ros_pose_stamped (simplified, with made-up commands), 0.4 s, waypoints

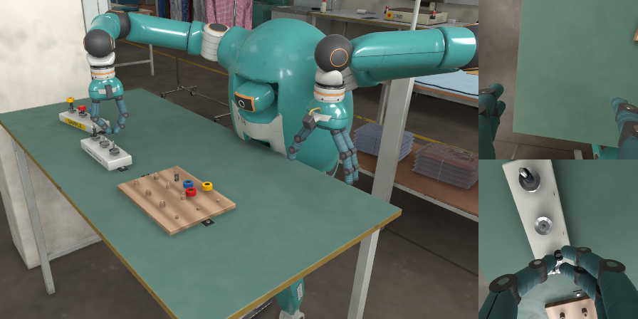R 489 -232 97, -3 2 -100, -95 32 3, 3, tips 0 -10 146, 12 11 148, -12 8 146. L 352 361 139, 0 0 -100, 0 -100 0, 126, tips 0 75 145, 12 -74 147, -12 -74 147. Camera 1068 763 531, -67 -60 -43, -67 74 2
right_pose: {position: {x: 0.4892, y: -0.2322, z: 0.0972}, orientation: {x: 0.582, y: -0.813, z: -0.015, w: 0.006}}
right_gripper: {position: 0.0030}
right_thumb: {thumb_x: 0.0000, thumb_y: -0.0104, thumb_z: 0.1458}
right_index: {index_x: 0.0115, index_y: 0.0113, index_z: 0.1477}
right_middle: {middle_x: -0.0115, middle_y: 0.0081, middle_z: 0.1464}
left_pose: {position: {x: 0.3521, y: 0.3611, z: 0.1394}, orientation: {x: 1.000, y: 0.000, z: 0.000, w: 0.000}}
left_gripper: {position: 0.1261}
left_thumb: {thumb_x: 0.0000, thumb_y: 0.0751, thumb_z: 0.1454}
left_index: {index_x: 0.0115, index_y: -0.0740, index_z: 0.1466}
left_middle: {middle_x: -0.0115, middle_y: -0.0740, middle_z: 0.1466}

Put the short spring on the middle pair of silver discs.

right_pose: {position: {x: 0.4980, y: -0.2664, z: 0.0955}, orientation: {x: 0.658, y: -0.753, z: -0.012, w: 0.009}}
right_gripper: {position: 0.0000}
right_thumb: {thumb_x: 0.0000, thumb_y: -0.0084, thumb_z: 0.1452}
right_index: {index_x: 0.0115, index_y: 0.0077, index_z: 0.1465}
right_middle: {middle_x: -0.0115, middle_y: 0.0078, middle_z: 0.1457}
left_pose: {position: {x: 0.3521, y: 0.3612, z: 0.1393}, orientation: {x: 1.000, y: 0.000, z: 0.000, w: 0.000}}
